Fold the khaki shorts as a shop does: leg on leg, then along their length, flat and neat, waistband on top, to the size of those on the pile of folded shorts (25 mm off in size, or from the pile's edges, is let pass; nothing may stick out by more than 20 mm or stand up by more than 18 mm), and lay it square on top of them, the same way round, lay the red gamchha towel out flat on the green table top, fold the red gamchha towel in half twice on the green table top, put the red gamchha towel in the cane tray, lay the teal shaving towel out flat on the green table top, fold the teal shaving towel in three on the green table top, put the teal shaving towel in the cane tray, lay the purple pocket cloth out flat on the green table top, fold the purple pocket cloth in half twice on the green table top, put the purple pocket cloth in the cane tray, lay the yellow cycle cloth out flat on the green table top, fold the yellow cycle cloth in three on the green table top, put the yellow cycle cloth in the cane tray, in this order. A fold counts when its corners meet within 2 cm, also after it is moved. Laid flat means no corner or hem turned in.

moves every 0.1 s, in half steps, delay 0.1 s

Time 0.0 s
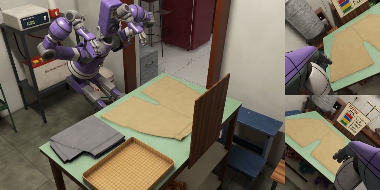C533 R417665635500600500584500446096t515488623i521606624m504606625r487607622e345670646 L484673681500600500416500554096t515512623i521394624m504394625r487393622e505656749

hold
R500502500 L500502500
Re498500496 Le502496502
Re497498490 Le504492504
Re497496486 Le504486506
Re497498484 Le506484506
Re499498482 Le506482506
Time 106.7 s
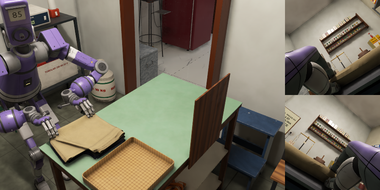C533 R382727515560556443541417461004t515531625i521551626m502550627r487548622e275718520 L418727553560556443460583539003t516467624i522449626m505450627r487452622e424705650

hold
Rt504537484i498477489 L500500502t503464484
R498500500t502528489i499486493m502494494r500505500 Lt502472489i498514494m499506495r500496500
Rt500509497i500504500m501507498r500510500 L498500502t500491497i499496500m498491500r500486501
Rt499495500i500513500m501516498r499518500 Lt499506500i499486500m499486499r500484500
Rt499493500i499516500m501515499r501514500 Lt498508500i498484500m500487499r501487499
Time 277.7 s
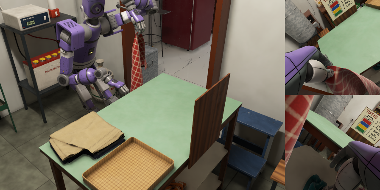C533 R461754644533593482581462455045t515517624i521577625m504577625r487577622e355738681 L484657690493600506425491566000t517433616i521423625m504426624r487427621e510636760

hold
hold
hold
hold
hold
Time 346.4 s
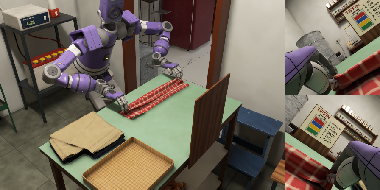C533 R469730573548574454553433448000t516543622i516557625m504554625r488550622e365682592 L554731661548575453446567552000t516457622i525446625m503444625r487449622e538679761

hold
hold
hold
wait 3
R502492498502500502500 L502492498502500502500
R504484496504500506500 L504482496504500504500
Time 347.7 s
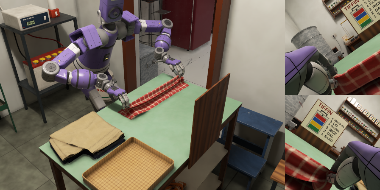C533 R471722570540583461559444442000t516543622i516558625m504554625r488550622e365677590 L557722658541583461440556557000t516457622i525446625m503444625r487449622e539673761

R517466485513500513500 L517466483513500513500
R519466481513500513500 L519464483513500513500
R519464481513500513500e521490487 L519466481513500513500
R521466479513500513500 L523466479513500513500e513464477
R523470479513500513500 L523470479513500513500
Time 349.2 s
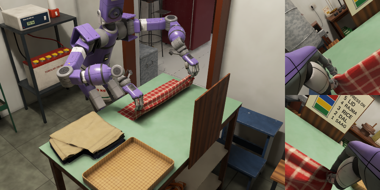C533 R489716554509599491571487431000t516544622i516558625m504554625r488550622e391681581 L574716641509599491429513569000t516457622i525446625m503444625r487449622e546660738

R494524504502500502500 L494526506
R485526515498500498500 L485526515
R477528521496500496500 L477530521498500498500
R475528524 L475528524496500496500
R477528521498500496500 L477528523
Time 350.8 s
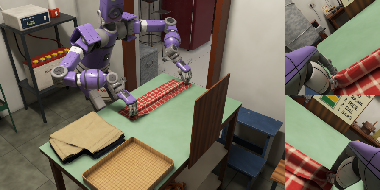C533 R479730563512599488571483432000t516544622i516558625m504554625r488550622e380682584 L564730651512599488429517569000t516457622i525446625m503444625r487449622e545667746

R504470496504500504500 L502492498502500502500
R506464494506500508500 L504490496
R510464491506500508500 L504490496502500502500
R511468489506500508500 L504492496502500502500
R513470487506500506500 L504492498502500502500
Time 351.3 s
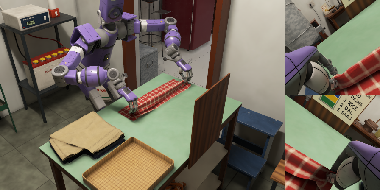C533 R480722562508599493571489431000t516544622i516558625m504554625r488550622e384680583 L565728650511599490429515569000t516457622i525446625m503444625r487449622e545665745

R513474485506500506500 L504492498502500502500
R517478483504500506500 L506492496502500502500
R521480481504500506500 L506494496502500504500
R527482478504500504500i503478491 L504496496
R527484476504500504500 L504496498502500502500
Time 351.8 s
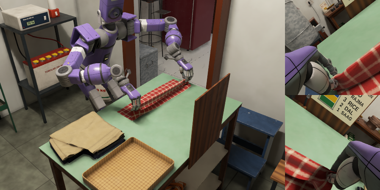C533 R484716558502600498572497431000t516544622i516558625m504554625r488550622e392680581 L566727649508599492429512569000t516457622i525446625m503444625r487449622e545664744

R523490479502500504500t503528485 L504496498502500502500
R517492483m501491496
R510498491500502502500
hold
R500500500500500500500t500529484m500491495
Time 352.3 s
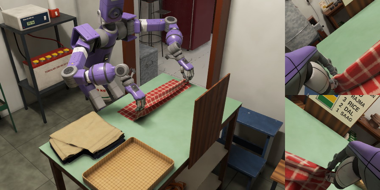C533 R489714554500600500571500430000t520544622i525557626m505554625r488550622e397680580 L566726649508599493429511569000t516457622i525446625m503444625r487449622e545664743

hold
hold
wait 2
R508506494 L502498498
R515514485 L504498496502500502500
R521524481 L506498494
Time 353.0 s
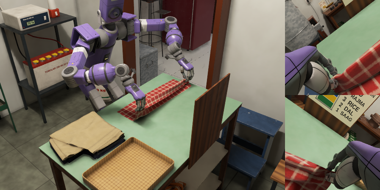C533 R490715553500600500572500430000t520544622i525557626m504553625r488550622e399680580 L566726648508599493429511569000t516457622i525446625m503444625r487449622e546664743

R523528479 L508500494502500502500e502492492
R521526481 L508498496e502490492
R515522485 L506498496502500502500
R510520491 L504500498
R506514496 L504498498502500502500
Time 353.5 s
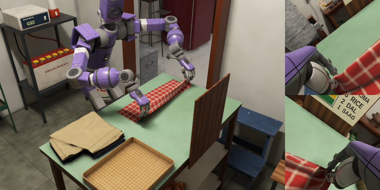C533 R494721548500600500572500430000t520544622i525557626m504553625r488550622e404683580 L568726647506600495428508569000t516457622i525446625m503444625r487449622e546662741

R498510502
R490504509498500498500
R481502515498500496500e470494500
R473500522498500496500 L498500502
R471502526498500498500
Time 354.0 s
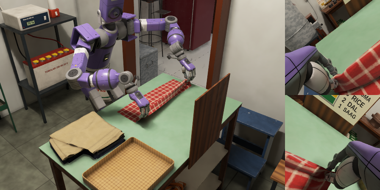C533 R492723550502600499572498430000t520544622i525557626m504553625r488550622e399683581 L568725647505600495428507569000t516457622i525446625m503444625r487449622e546662740

R471502526498500498500 L496500502
R475504524498500498500 L496502502
R475504524498500496500 L496502504
R477506523498500496500 L496504506
R477506521 L494506508
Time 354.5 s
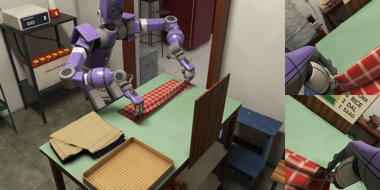C533 R486724556504600496572494430000t520544622i525557626m504553625r488550622e390682582 L567726648505600495428507569000t516457622i525446625m503444625r487449622e546662741

R479510519498500498500 L492508508
R481512519498500498500 L490510509498500498500
R481518517498500498500 L488512509
R483520517498500496500 L489514511498500498500
R487520513 L490512509498500498500
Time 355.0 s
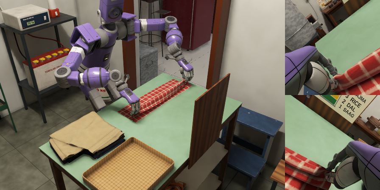C533 R481727561506600494571491431000t520544622i525557626m504553625r488550622e383682583 L565728650506600494428509569000t516457622i525446625m503444625r487449622e545664744

R490516509498500498500 L494510506498500498500
R496508504 L496506504
R498504502
hold
hold
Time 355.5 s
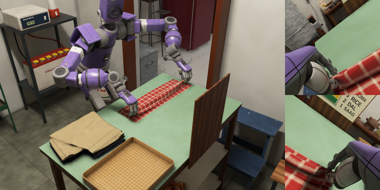C533 R479730563508599493571490431000t520544622i525557626m504553625r488550622e382682584 L564730651507599493428510569000t516457622i525446625m503444625r487449622e545665745

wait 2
R498502502 L498502502
R494506504 L494504504
R490508509 L490508509
R489510511500500502500 L489510511
R489512513502500502500 L489512513
R487514513 L489514513502500502500
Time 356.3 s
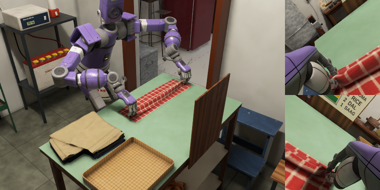C533 R477732565507600493571490431000t520544622i525557626m504553625r488550622e380682585 L562732653507599493428510569000t516457622i525446625m503444625r487449622e545666747

R487512513 L489514513
R489512511 L487512513
R490510509500500502500 L491510511
R492508506 L494508506
R496504504 L496504502
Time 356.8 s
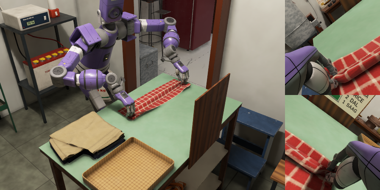C533 R474734568506600494571491431000t520544622i525557626m504553625r488550622e378682585 L559734656506600494428509569000t516457622i525446625m503444625r487449622e544667749

hold
hold
hold
Rt500528485 L500500502
R498502502t499519490i495485493m500497497r500504500 L498500502502500502500t502481491i496510495m501505498r500496501
R496502502502500502500t497498499i496499498m500508500r499514501 Lt500501499i497497499m501494500r500488501
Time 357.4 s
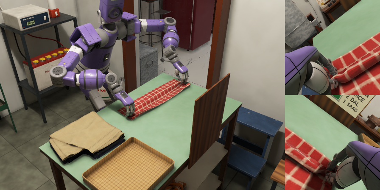C533 R474735568506600494571491431000t519544622i525557626m504554625r488550622e378682585 L559735656506600494428508569000t516457622i524446625m503444625r487448622e544667749

R496502502t496481502i498511500m500516501r500518500 L498500502502500502500t499518502i498486501m501486501r500485500
R498500502502500502500t497477503i498514500m500517501 L496500504t500522503i499483501m501485501r500483500
R498498504502500502500t498478502i498514500r501509499 L496500504502500502500t500522503i498484501r500489499
R496498504502500502500t499491501i498506500m500505500r500506500 L496500502502500504500t500509501i499493500m500496500
R496498502502500502500t500498500r500504500 L498498502t500502500i499499500
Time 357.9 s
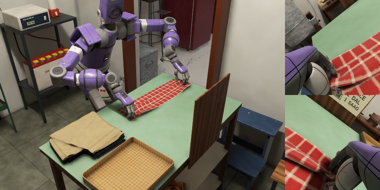C533 R473735569504600496571494430036t515521624i521572625m504572625r488570622e377682585 L558735657504600496428506569037t515480625i521427625m504428626r487429622e544667749

R498498502502500502500t500501500m500499500 L498498502502500502500t500498500i500502500
R498498502502500502500 L496500504
R498500502 L496500502502500502500t500499500
R498500502500500502500
hold
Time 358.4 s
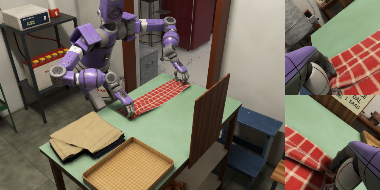C533 R472735570503600497572496430035t515522624i520572626m504571625r487572622e377681585 L557735658503600498428503569034t515478625i521429625m504429625r487428621e544666749

hold
hold
R500492500t500506500i501494500m500495500r500494500 L500492500t500494500i500505500m500505500r500505500
R500484500 L500484500
R502474498i500494500m500495500r500494500 L502474498t500494500i500505500m500505500e500484504
R504472496t500503499i500497499m500499499r500494500 L502472496t500496499m500501500r500503500e502478498
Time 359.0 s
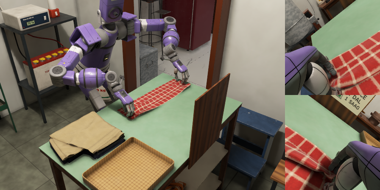C533 R472732570503600497572496430025t515527625i521566626m504567625r487567622e378681585 L557732658503600498428503569025t515473625i521433625m504433625r487433621e544665750

R506474494502500502500t501512497i499492498m500496499r500494500e508488494 L506472494500502502500t501488497i500507499m500503499e502484496
R510478491t500502500i500498500m500499500r500498500 L507478490502502502500t500497499i500502500m500501500
R517480485502500502500t500508498i500495499m500497500r500497500 L515480485502500502500t500493498i500505499m500503499
R521486481504500504500t499495502i500504501m500500501r500503500 L519486481504500504500t499506501i500498500m500501500
R521490481 L521490481
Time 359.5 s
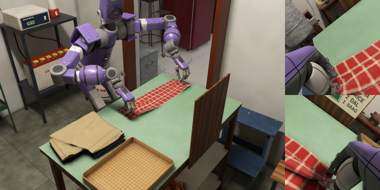C533 R475727568501600499572498430013t516534623i521560625m504564625r487561622e381680583 L559726655501600499428502570013t516465623i521438625m504436625r487435621e545662747

R519494483i500504501 L517494483
Rt500498500 L508498492
R504498496500500500500
R500500500
hold
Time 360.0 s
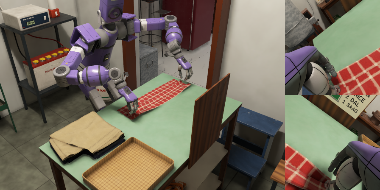C533 R478725565500600500572500430020t515530624i521564626m504564626r487564622e384680583 L562725653500600500428500570020t515471624i521436625m504436625r487435621e545661744

Rt500497500i500502500m500503500r500503500 L502500500t500504500i500496500m500496500r500497500
R508500504500502500500i500503500 L506500494t500506500i500494500m500494500r500494500
R516502505500506500500t500497500 L511502487500502500500
R526504504500508500500 L517504481500504500500
R528506504500510500500 L521506479500504500500
R528506504500512500500 L519508479500504500500
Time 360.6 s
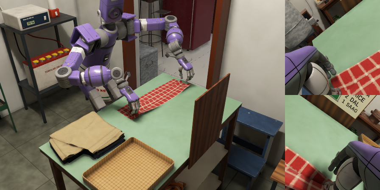C533 R482726565500600500569500427026t515526624i521567626m504567626r487567622e390683582 L565726650500600500430500571031t515476624i521430625m504430625r487429621e546662741

R524508503500512500500 L517510481500506500500
R522512499500510500500 L513512485
R518518497 L509516489
R514524495 L508524494e501502488
R510530495 L506530494
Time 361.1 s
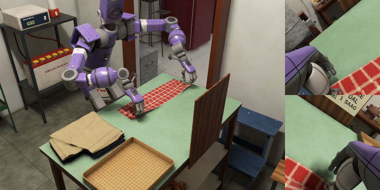C533 R487729565500600500563500422026t515526624i521567626m504567626r487567622e396687582 L568729646500600500432500573032t515476624i521430625m504430625r487429621e546663737

R506530498 L504530496
R502530500 L500530500
R500524500 L500522500
R500518500 L500516500
L500508500
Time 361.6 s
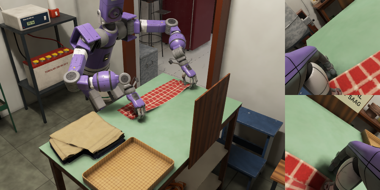C533 R488736565500600500563500422026t515526624i521567626m504567626r487567622e397689583 L569736645500600500432500573032t515476624i521430625m504430625r487429621e546666735

L500504500
hold
Lt500501501
Rt501503501i500497500m500496500r500496500 Lt500499500i500501500m500502500r500502500
Rt500505500i500494500m500494500r500494500 Lt500496500i500504500m500504500r500505500
Rt500505500 Lt500496500
Rt500506500i500494500m500494500r500494500 Li500504500m500504500r500505500
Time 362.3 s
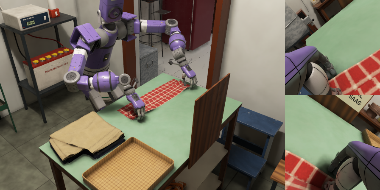C533 R488737565500600500563500422019t515529625i521564626m504563626r487563622e397689583 L569737645500600500432500573028t515475624i521432625m504433625r487432621e546666735

Ri500494500m500494500r500494500 Lt500496500i500504500m500504500r500505500
Rt500505500i500494500m500494500r500494500 Lt500496500m500504500r500505500
Rt500506500i500494500m500494500r500494499 Lt500496500i500504500m500504500r500505500
Rt500506500i500494500m500494500r500494499 Lt500495500i500504500m500505500r500505500
Rt500506499i500494499m500494499r500494500 Li500504500m500505500r500505500
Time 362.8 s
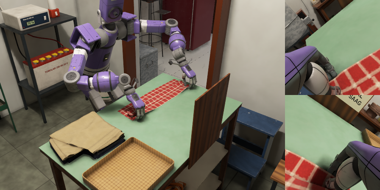C533 R488736565500600500563500422005t515535625i521556626m504554626r487554622e397689583 L569737645500600500432500573020t514472625i521437625m504437625r487439621e546666735

Rt500507499i500492498m500494499r500495500 Lt501494500i500504500m500505500r500505500
Rt500507499i500493498m500495499r500495500 Lt501494500i500505500m500506500r500505500
Rt500503499i500497499m500499499 Lt501493499i500505500m500507499r500505500
Rt502516494i499490496m500495497 Lt500492499i500506500m500507499r500505500
Rt503529487i498482492m501491495 Lt500498499i500507499m500507499r500505500
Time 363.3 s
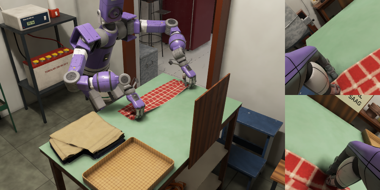C533 R488736565500600500563500422000t515538625i522552626m504550626r487547622e397689583 L569736645500600500432500573009t515467625i521442626m504443626r487447622e546666735

Rt505537481i497478489m501488494 Li500507499m500506499r501505500
Li500508499m500506500r501504500
Li500507499m500506500
Li500507498
Lt502483496i499509497m501505497
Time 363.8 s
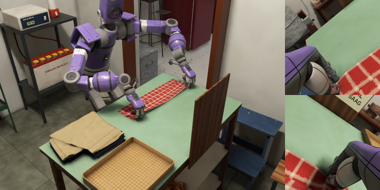C533 R488736565500600500563500422000t516539625i522551626m508550626r487547621e397689583 L569736645500600500432500573005t514469625i522448626m503449627r488453622e546666735

Lt504470489i498515493m501508494
Lt505463483i497518491m501511493
hold
hold
Lt506472485i497520489m502508496
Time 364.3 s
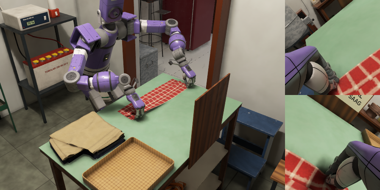C533 R488736565500600500563500422000t516539625i522551626m508550626r487547621e397689583 L569737645500600500432500573000t513456622i521452625m503454624r488453622e546666735

Lt506472485i497520489m502509496
hold
L502500500
Li497521489
R502502500
hold
L500500498
hold
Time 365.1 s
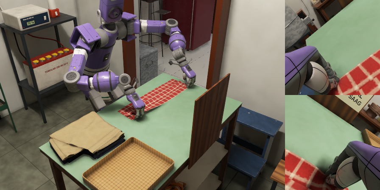C533 R488736565500600500563500422000t516539625i522551626m508550626r487547621e397689583 L569737645500600500432500573000t515456622i521451625m507454625r488453622e546666735

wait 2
R500500500 L500494500
R500498500 L498490500
R500494500 L496488498
R502492500 L490490497
R502492498 L484494495
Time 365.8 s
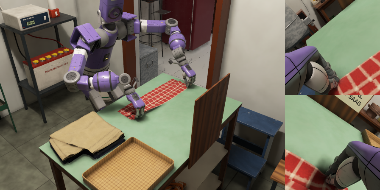C533 R488735565500600500563500422000t516539625i522551626m508550626r487547621e397689583 L568735645500600500432500573000t515456622i521451625m507454625r488453622e547665735

R502492498 L482500493
R502494498 L486506493
R504496498 L492510496
R504498498 L496514498i498518490m498506494r500496500
R502498498 L498514500t503478490i498517492m498508496r499500500
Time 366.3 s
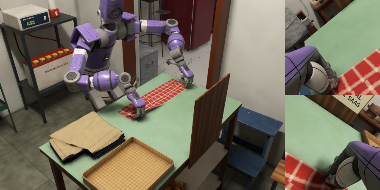C533 R489734564500600500563500422000t516539625i522551626m508550626r487547621e398689583 L565736644500600500432500573000t515456622i521451625m506454625r488452622e547666734

Lt505472485i497522489m499510494
R500498500 Lt506473485r500502500
Lm502509495
Lt506472485
hold
R502500500 L502502502
R504500504 L504502506
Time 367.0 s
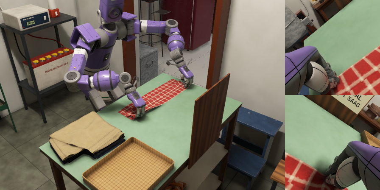C533 R489734564500600500563500422000t516539625i522551626m508550626r487547621e398689583 L565737644500600500432500573000t514455622i522452625m504454625r488453622e547667734

R511500509 L509504510
R515500515 L513504515
R519500517 L517502521
R519500519 L519502523
R519500519e520500499 L519502521
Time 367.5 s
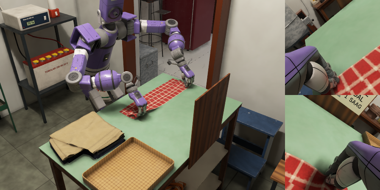C533 R492734567500600500563500422000t516539625i522551626m508550626r487547621e401690583 L568737647500600500432500573000t514455622i522452625m504454625r488453622e546667738

R519500519 L517504521e499492514
R519500517 L519504523
R519500517 L519502521
R521500519 L519502521
R519502519 L519504521
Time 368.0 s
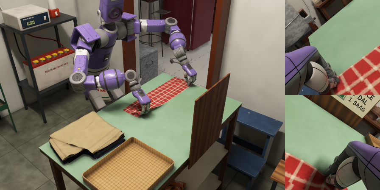C533 R497734572500600500563500422000t516539625i522551626m508550626r487547621e407691583 L572737652500600500432500573000t514455622i522452625m504454625r488453622e546665742

R517500517 L517504521
R513500513 L513502517
R511500509 L509502512
hold
hold
